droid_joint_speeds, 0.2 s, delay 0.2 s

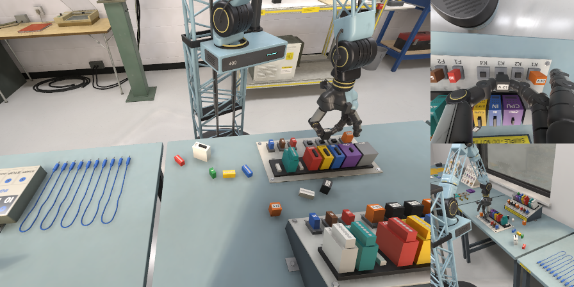R joints -18 33 -9 124 21 24 -78, 588 107 76, 2 6 -100, 35 93 6, 21, tips 0 -23 175, 30 104 173, 0 21 177, -30 95 176. Torso joints 517. Camera 964 -509 585, -67 30 -68, 44 90 -3

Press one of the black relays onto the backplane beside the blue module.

[0.00, 0.00, 0.01, 0.01, 0.00, -0.01, 0.00, 0.96, 0.000, 0.000, 0.000, 0.000, 0.000, 0.000, 0.000, 0.000, 0.000, 0.000, 0.000, 0.000, 0.000]
